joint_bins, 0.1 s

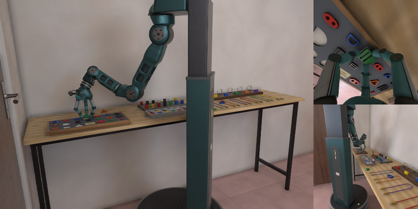R joints 0 23 98 34 -97 132, 523 61 44, 0 0 -100, -51 -86 0, 39, tips 0 -26 153, 25 14 152, -24 14 152. Torso joints 615. Base. Camera -294 1246 426, 30 -92 -24, -95 -31 -3

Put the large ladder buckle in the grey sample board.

128 128 127 128 129 128 60 128 128 128 128 128 128 128 128 128 128 128 128 128
